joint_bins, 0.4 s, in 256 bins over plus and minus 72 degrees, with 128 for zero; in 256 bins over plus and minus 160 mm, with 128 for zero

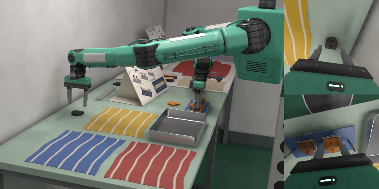R joints 76 13 -108 125 -114 81 -70, 313 17 47, 1 1 -100, -11 99 1, 49. L joints 76 27 -84 43 -98 80 -67, 786 329 53, 0 -1 -100, 99 12 0, 65. Torso joints 659. Base. Camera -162 1934 614, 36 -90 -26, -92 -38 6

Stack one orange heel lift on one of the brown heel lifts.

128 128 128 128 129 128 128 137 128 128 128 128 128 128 128 150 128 128 128 128
